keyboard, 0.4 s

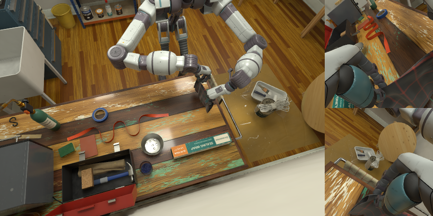R 273 1017 727, 0 100 -3, 96 0 27, 0, tips 21 55 151, 30 71 154, 6 69 152. L 322 1021 560, 0 100 -2, 96 0 27, 0, tips 22 -50 152, 33 -66 155, 6 -63 153. Base. Camera 1192, 0 90 44, 100 0 0

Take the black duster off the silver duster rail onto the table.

B -104 -6 0.3
